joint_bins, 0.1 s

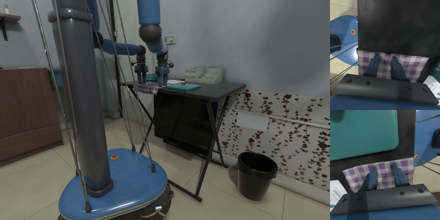R joints -31 3 83 0 -87 -60, 400 -28 753, 0 0 -100, -100 -1 0, 42. L joints -8 -5 92 0 -87 -82, 396 171 753, 0 0 -100, 100 0 0, 34. Torso joints 728. Base. Camera -422 -715 922, 74 60 -31, 63 -78 0

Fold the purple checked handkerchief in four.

128 128 128 128 128 128 94 128 128 128 128 128 128 92 128 128 128 128
